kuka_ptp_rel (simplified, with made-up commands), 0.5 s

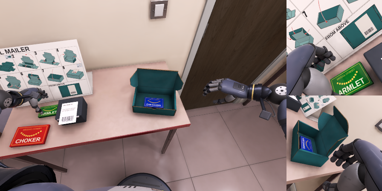R joints 17 45 -13 94 100 -67 -62, 516 -234 154, 16 39 -90, 34 84 43, 43, tips 15 18 124, 21 76 126, 4 75 125, -13 76 121, -27 78 109. L joints -32 59 24 102 48 -50 24, 411 558 78, 1 0 -100, -94 -34 0, 78, tips 15 0 124, 21 -94 125, 4 -94 125, -12 -94 122, -27 -92 108. Torso joints 811. Base. Head 9 54. Camera 122 11 662, 58 9 -81, 15 -99 0

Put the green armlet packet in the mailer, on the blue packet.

R: PTP_REL {A1 -0.06, A2 0.05, A3 0.06, A4 0.06, A5 0.05, A6 0.00, A7 0.00}
R: GRIP(42.4)
L: PTP_REL {A1 4.75, A2 -2.57, A3 -9.12, A4 -6.22, A5 -3.96, A6 6.51, A7 -0.04}
L: GRIP(78.7)
